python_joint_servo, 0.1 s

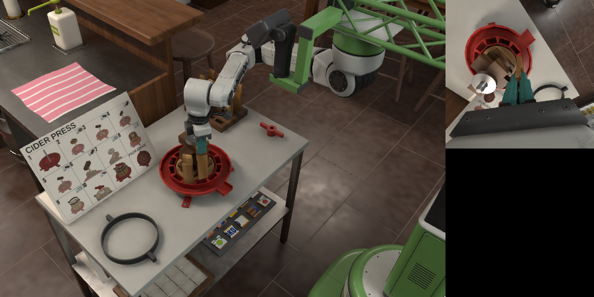R joints 9 80 -91 126 81 -95 57, 640 317 230, 0 0 -100, -86 50 0, 8. Torso joints 437. Base. Camera -80 1005 1172, 49 -54 -69, -74 -67 0
arm.servo_j([0.162, 1.396, -1.596, 2.203, 1.416, -1.654, 0.995])
arm.gripper.move(0.008)
torso.move(0.437)
base.move(0.000, 0.000, 0.000)

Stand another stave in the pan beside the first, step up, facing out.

arm.servo_j([0.155, 1.397, -1.594, 2.181, 1.417, -1.654, 0.972])
arm.gripper.move(0.000)
